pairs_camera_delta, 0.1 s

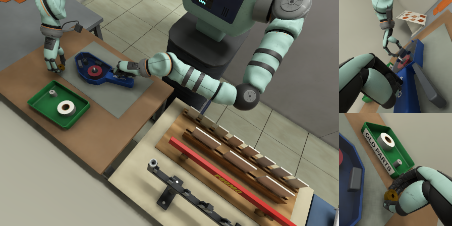R -418 -179 696, -14 44 89, -25 85 -46, 18, tips 13 25 104, 20 56 105, 5 55 105. L -192 -143 705, -55 34 76, 83 28 48, 0, tips 18 -37 68, 14 -43 105, 5 -37 63. Base. Camera 1483, 14 -43 -89

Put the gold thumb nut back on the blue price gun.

R: position x=+11 y=-9 z=-21 rotation rx=+0.6 ry=-1.9 rz=-4.0 grip=-15 thumb thumb_x=+1 thumb_y=+13 thumb_z=-4 index index_x=-1 index_y=-8 index_z=-2 middle middle_x=+0 middle_y=-6 middle_z=-2 | L: position x=-4 y=+6 z=+9 rotation rx=-0.2 ry=+0.7 rz=-0.6 thumb thumb_x=+0 thumb_y=+0 thumb_z=+0 index index_x=-1 index_y=-5 index_z=+1 middle middle_x=+0 middle_y=+0 middle_z=+0 | base forward=+0 left=+0 turn_left=+0.0
